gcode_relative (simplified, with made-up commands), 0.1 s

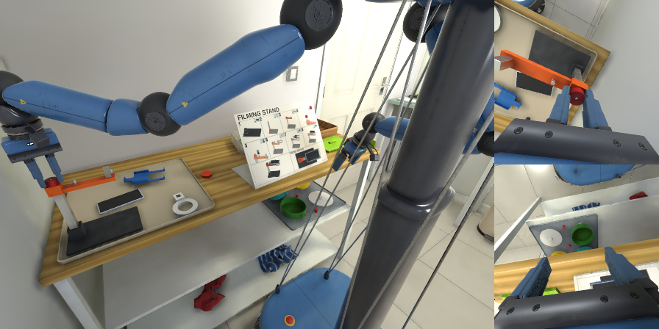R 227 -208 42, 35 0 -94, 0 100 0, 94. L 377 771 218, -1 1 -100, -24 97 1, 25. Base. Camera -307 584 538, 75 -44 -50, -51 -86 -1

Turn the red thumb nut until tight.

T2 G91 G1 X0.0 Y0.0 Z0.0 A-0.1 B0.2 C-6.8 S0.0
